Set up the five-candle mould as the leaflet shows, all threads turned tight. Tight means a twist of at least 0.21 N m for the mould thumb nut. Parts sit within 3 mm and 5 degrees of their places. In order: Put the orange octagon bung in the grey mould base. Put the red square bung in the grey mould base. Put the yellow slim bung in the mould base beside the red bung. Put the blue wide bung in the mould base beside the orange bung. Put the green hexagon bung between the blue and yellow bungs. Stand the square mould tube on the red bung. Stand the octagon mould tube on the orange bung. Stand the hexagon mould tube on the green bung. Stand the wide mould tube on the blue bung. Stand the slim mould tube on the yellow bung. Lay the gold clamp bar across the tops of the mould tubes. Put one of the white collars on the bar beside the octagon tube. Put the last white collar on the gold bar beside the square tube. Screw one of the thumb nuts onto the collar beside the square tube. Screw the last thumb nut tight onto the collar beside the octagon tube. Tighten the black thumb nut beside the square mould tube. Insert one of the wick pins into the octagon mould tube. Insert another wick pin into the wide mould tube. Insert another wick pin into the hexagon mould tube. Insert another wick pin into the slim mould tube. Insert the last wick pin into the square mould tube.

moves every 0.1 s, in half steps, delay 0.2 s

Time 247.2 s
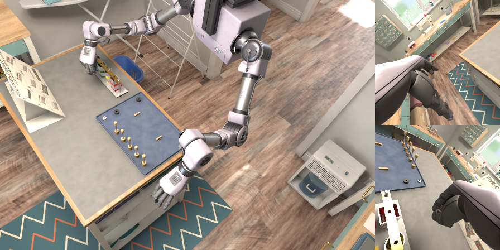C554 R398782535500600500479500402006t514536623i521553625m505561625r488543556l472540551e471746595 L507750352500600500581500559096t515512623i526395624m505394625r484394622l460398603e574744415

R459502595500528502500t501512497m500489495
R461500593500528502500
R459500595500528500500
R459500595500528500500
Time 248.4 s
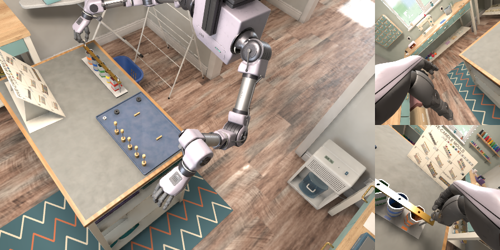C554 R373783595500600500426500433006t515536624i521554624m505561625r488543556l472540551e469722620 L507750352500600500581500559096t515512623i526395624m505394625r484394622l460398603e574744415

R500506500
hold
hold
hold
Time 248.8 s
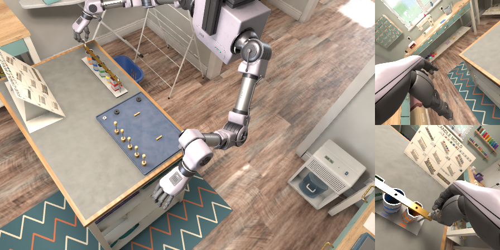C554 R372785596500600500425500434006t515536624i521554624m505561625r488543556l472540551e468723619 L507750352500600500581500559096t515512623i526395624m505394625r484394622l460398603e574744415

R504506498498500506500t499513496i500499501
R508510494498500510500
R508512494
R504512496
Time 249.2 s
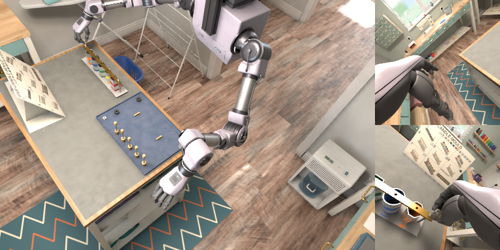C554 R372786596497600500425498434006t515536624i521554625m505561625r488543556l472540551e469722620 L506750352500600500581500559096t515512623i526395624m505394625r484394622l460398603e574744415

R500512500498500502500
R500512500
R500508500
hold
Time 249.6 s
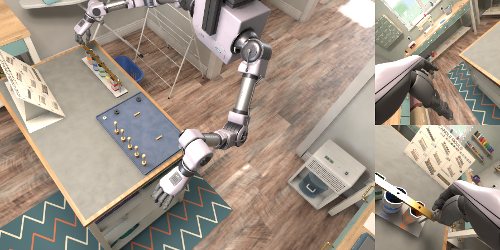C554 R373788595495600499425496434006t514536624i521554625m505561625r488543556l472540551e471723622 L507750352500600500581500559096t515512623i526395624m505394625r484394622l460398603e574744415

hold
hold
R500512500
R500524500
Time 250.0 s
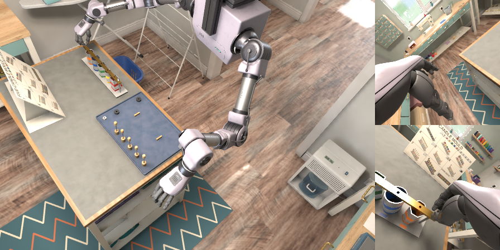C554 R373789595495600499425496434006t514536624i521554625m505561625r488543556l472540551e471724621 L507750352500600500581500559096t515512623i526395624m505394625r484394622l460398603e574744415

R500522500
R500516500
Rt501509496i500500499m500491496
Rt501509497
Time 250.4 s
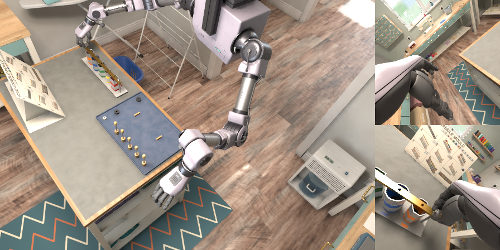C554 R373793595495600499425496434007t514536625i521554625m505561625r488543556l472540551e471726619 L507750352500600500581500559096t515512623i526395624m505394625r484394622l460398603e574744415

Rt501511497m500490496
Rt501510497m500491496
Rt501508498m500493497
Rt500502499m500497499
R502500500t500499500m500501500
Ri500501500
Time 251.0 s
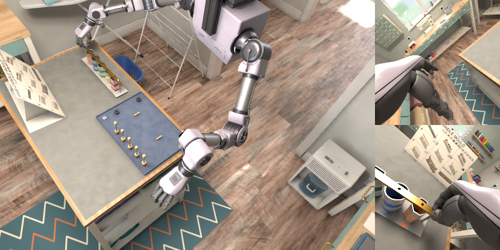C554 R373793595495600499425496434007t514535624i521554625m505561625r488543556l472540551e471727619 L506750352500600500581500559096t515512623i526395624m505394625r484394622l460398603e574744415

Rt500499500i500502500
Rm500501500
Rt500497500i500504500m500503500
Rt500493500i501509501m500507500r500499503l500499502
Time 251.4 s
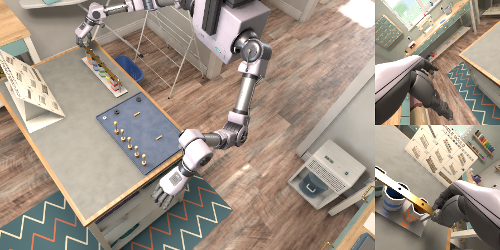C554 R373793595495600499425496434011t514533624i521555625m505562625r488543556l472540551e471727619 L507750352500600500581500559096t515512623i526395624m505394625r484394622l460398603e574744415

Rt501493500i501511501r500498506l500499504
Rr500498506l500499504
Rm500500501r500499506l500499505
R500484500m500499500r500500504l500499504
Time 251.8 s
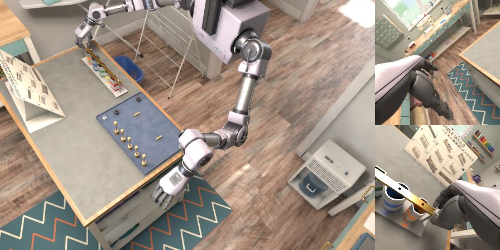C554 R373793595495600499425496434025t514527624i522565625m505569625r489541560l473539554e471727619 L507750352500600500581500559096t515512623i526395624m505394625r484394622l460398603e574744415

R500460498r500500503l500499504
R505450484502496500500
R517454455502488498500
R528470429500482498500t500499500i500501500m500501500
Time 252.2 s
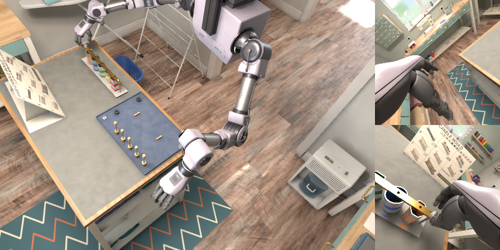C554 R373787595495600499425496434027t515526624i522568626m505568625r489540565l473538559e471724621 L506750352500600500581500559096t515512623i526395624m505394625r484394622l460398603e574744415

R533486411500478500500
R537498403500474498500i500501500
R537500401500474498500
R535498403500474498500
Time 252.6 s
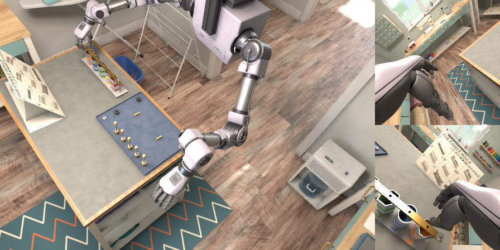C554 R380782578496600500435497424029t515525624i522568626m505569625r489540566l473538559e472721624 L507750352500600500581500559096t515512623i526395624m505394625r484394622l460398603e574744415

R537500405500474498500
R537500403500474500500
R537500401500474500500
R535500403502476498500
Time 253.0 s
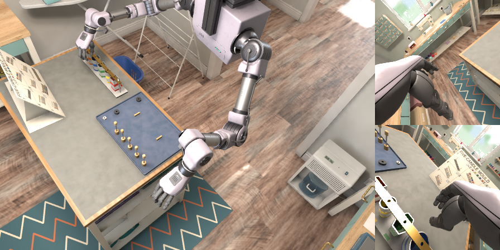C554 R388782557497600499452498412029t515525624i522569626m505569625r489540566l473538559e472732615 L506750352500600500581500559096t515512623i526395624m505394625r484394622l460398603e574744415

R535500405502476498500
R537500403500474498500
R535500405500474498500
R535500403500474498500
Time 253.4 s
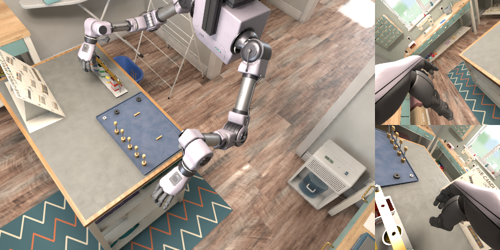C554 R396782535497600500470499405029t515525624i522569626m505569625r489540566l473538560e473745599 L507750352500600500581500559096t515512623i526395624m505394625r484394622l460398603e574744415

R537500403500474498500
R537500403500476500500
R535498405500476500500
R535500405502474498500
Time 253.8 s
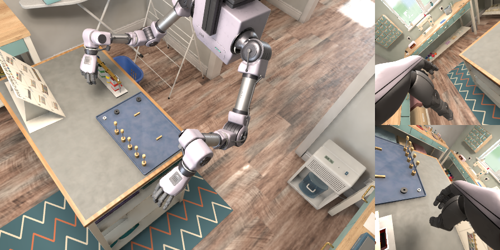C554 R404782514499600499489499401029t515525624i522569626m505569625r489540566l473538560e473753577 L507750352500600500581500559096t515512623i526395624m505394625r484394622l460398603e574744415

R535500403502474498500
R535506407500476500500
R535514409500476500500
R528540429500482498500
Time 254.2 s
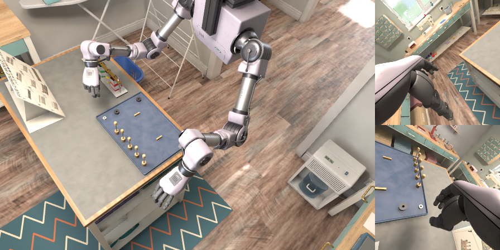C554 R412782492499600500509500400029t515525624i522569626m505569625r489540566l473538560e475755553 L507750352500600500581500559096t515512623i526395624m505394625r484394622l460398603e574744415

R513574464500492500500
R506596490500496500500
R502596498
R498572500
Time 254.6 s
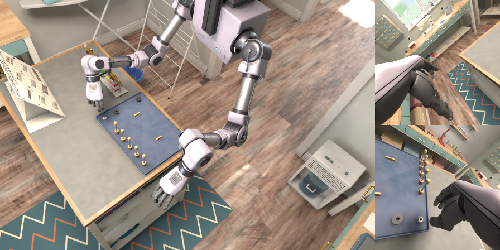C554 R416794480500600500520500402029t515525624i522569626m505569625r489540566l473538560e479754539 L507750352500600500581500559096t515512623i526395624m505394625r484394622l460398603e574744415

R500552502
R500530502
R500518500
R498508500
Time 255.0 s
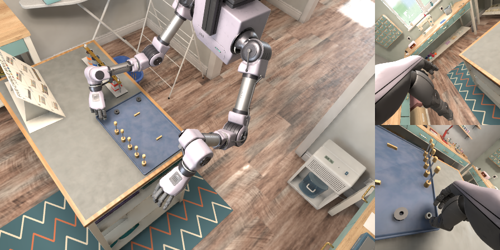C554 R417808480500600500520500402029t515525624i522569626m505569625r489540566l473538560e480754539 L507750352500600500581500559096t515512623i526395624m505394625r484394622l460398603e574744415

hold
hold
hold
R502516502
R502532502
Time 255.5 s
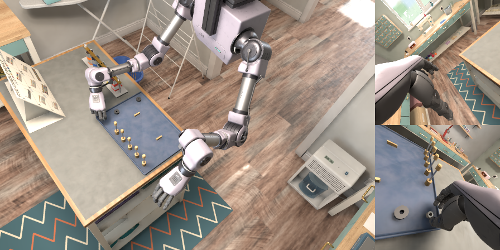C554 R416810480500600500520500402029t515525624i522569626m505569625r489540566l473538560e479754539 L507750352500600500581500559096t515512623i526395624m505394625r484394622l460398603e574744415

R502534500
R500526500
R500514500
hold
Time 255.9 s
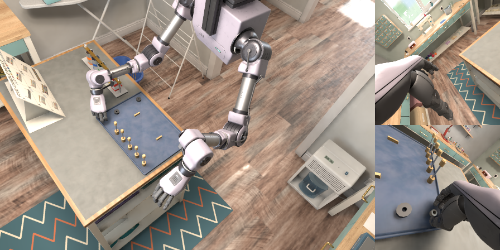C554 R417815480500600500520500402029t515525624i522569626m505569625r489540566l473538560e479753538 L507750352500600500581500559096t515512623i526395624m505394625r484394622l460398603e574744415

hold
Rt500502500i500497500m500498500
Rt500505500i499494500m500495500
Rm500495500
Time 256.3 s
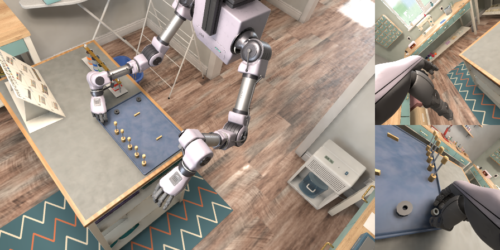C554 R417817480500600500520500402029t515525624i522569626m505569625r489540566l473538560e479753538 L507750352500600500581500559096t515512623i526395624m505394625r484394622l460398603e574744415

Rt500505500i499494500m500495500
Rt500504500i499494500m500495500
Rt500504500i499494500m500495500
Rt500504500i499493500m500495500
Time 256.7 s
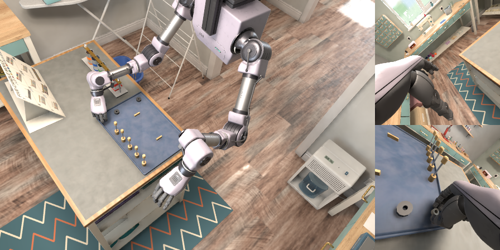C554 R417817480500600500520500402017t515530624i522561626m505563625r489540566l473538560e479753538 L507750352500600500581500559096t515512623i526395624m505394625r484394622l460398603e574744415

Rt501500500i500498499m500495500
Rt501504499i500497499m500499499
Rt501511497i500495498m500498498r500500498l500500498
Rt501516495i499493497m500496497r500500497
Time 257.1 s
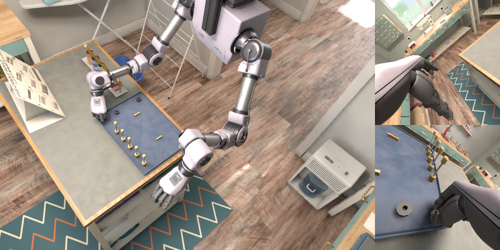C554 R417817480500600500520500402012t515531625i521557626m505558626r489540566l473538560e479753538 L507750352500600500581500559096t515512623i526395624m505394625r484394622l460398603e574744415

Rt501515495i499492497m500494497r500500497l500500497
Rt502515495i499491497m500493497r500500497
Rt502514496r500500497l500500498
Rr500500497l500500498
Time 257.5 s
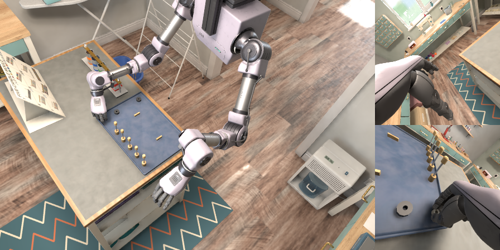C554 R417817480500600500520500402009t514534624i521557626m505559625r489540563l473538557e479753538 L507750352500600500581500559096t515512623i526395624m505394625r484394622l460398603e574744415

Rr500501497l500500498
hold
R500496500r500501498l500501498
R500472500
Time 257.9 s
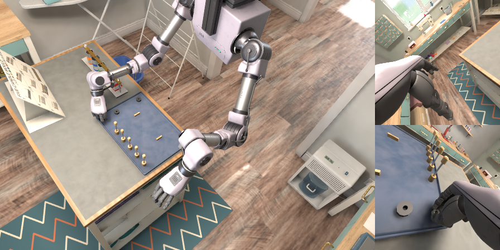C554 R417817480500600500520500402009t514533624i521557626m505559625r488541559l473538554e479753538 L507750352500600500581500559096t515512623i526395624m505394625r484394622l460398603e574744415

R500446500r500501498l500501498
R500422500
R500404500
R500396502500502500500r500501500l500501499
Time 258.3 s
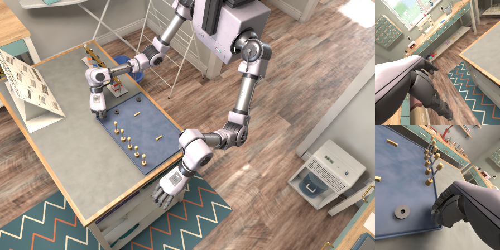C554 R417809480500600500520500402009t514534624i521556626m505558625r488542556l473539552e480754539 L507750352500600500581500559096t515512623i526395624m505394625r484394622l460398603e574744415

R502400510500506500500
R509422528500518498500
R514452546500528498500
R518476555500534498500
